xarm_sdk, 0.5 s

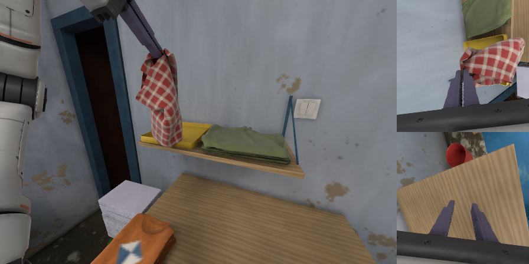R 409 -214 996, 43 0 -90, -89 17 -42, 39. L 394 415 1527, 78 24 -58, -56 -17 -81, 4. Base. Head 39 17. Camera 143 59 1420, 74 60 -30, 63 -78 0
right.set_servo_cartesian([409.1, -213.9, 996.0, -154.9, 4.1, -98.7])
right.set_gripper_position(257)
left.set_servo_cartesian([394.2, 414.8, 1526.9, -125.7, 0.1, -73.2])
left.set_gripper_position(27)
base.move(0.0, 0.0, 0.0)
head.move(39.1, 17.3)

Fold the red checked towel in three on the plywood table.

right.set_servo_cartesian([409.0, -214.1, 996.0, -154.9, 4.1, -98.6])
left.set_servo_cartesian([388.2, 349.3, 1467.0, -137.0, 0.1, -74.5])
base.move(-0.1, 0.0, 0.0)
